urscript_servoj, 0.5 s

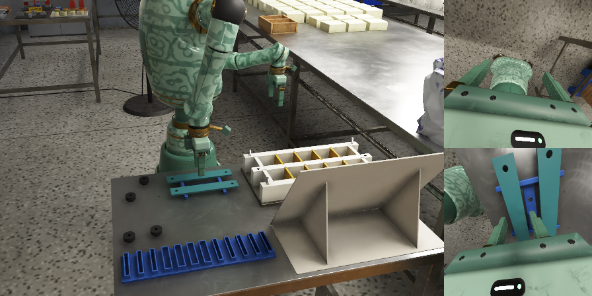R joints 8 109 -112 117 -62 -22 -25, -46 -528 849, 0 0 -100, 0 -100 0, 47. L joints 28 -6 -38 87 63 -138 93, 411 13 836, 0 0 -100, 0 -100 0, 110. Torso joints 378. Base. Camera -263 -1676 1545, 22 86 -47, 97 -24 1
servoj([0.1452, 1.9056, -1.9473, 2.0477, -1.0869, -0.3770, -0.4440]) # right
rq_move(146) # right
servoj([0.4865, -0.1009, -0.6616, 1.5147, 1.0950, -2.4153, 1.6273]) # left
rq_move(0) # left
set_torso([0.378])
set_base([0.000, 0.000, 0.0000])

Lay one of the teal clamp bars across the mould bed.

servoj([0.1394, 1.8876, -1.9418, 2.0376, -1.0598, -0.3828, -0.4598]) # right
set_base([0.000, 0.000, 0.0002])
